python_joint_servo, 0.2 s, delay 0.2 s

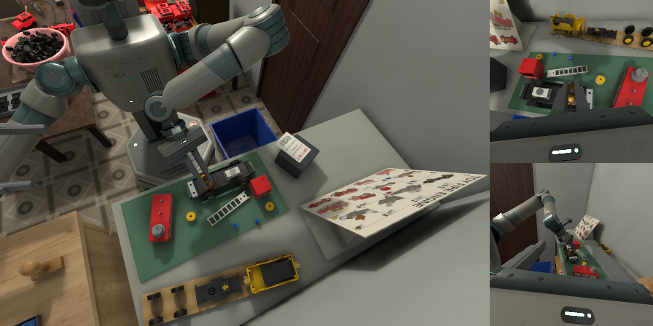R joints 48 54 10 120 -57 75 -8, 464 -269 1094, 30 94 -13, 95 -31 -3, 128. L joints 127 18 -109 120 -102 83 114, 608 60 903, 65 15 -74, 22 -98 0, 14. Torso joints 447. Base. Camera 866 8 1556, -36 27 -90, 46 88 8
right.servo_j([0.836, 0.951, 0.183, 2.090, -0.989, 1.317, -0.137])
right.gripper.move(0.128)
left.servo_j([2.217, 0.316, -1.909, 2.095, -1.784, 1.442, 1.981])
left.gripper.move(0.014)
torso.move(0.447)
base.move(0.000, 0.000, 0.000)

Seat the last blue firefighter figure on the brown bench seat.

left.servo_j([2.211, 0.313, -1.910, 2.098, -1.790, 1.441, 1.989])
left.gripper.move(0.000)
